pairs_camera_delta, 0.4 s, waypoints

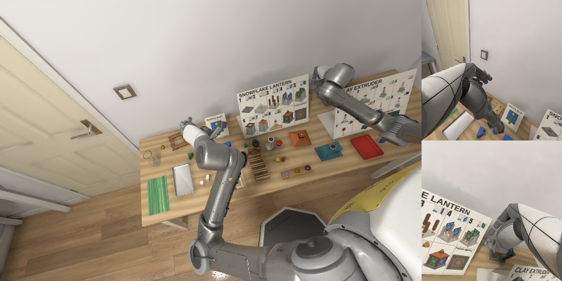R 523 -284 960, 16 34 93, 6 -94 33, 3, tips 16 36 135, 17 65 135, 6 47 81, -11 44 72. L -29 -55 731, 31 -23 92, 91 35 -22, 104, tips 9 10 133, 25 -112 135, 7 -113 135, -11 -113 131. Base. Camera 1853, -15 -49 -86

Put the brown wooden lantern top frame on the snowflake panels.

R: position x=-5 y=+1 z=+0 rotation rx=+0.1 ry=+0.3 rz=-0.2 grip=+1 thumb thumb_x=+0 thumb_y=+0 thumb_z=+0 index index_x=+0 index_y=+0 index_z=+0 middle middle_x=+0 middle_y=+0 middle_z=+0 ring ring_x=+0 ring_y=+0 ring_z=+0 | L: position x=-5 y=+2 z=+2 rotation rx=+0.1 ry=+0.3 rz=-0.1 | base forward=+38 left=+75 turn_left=+5.3
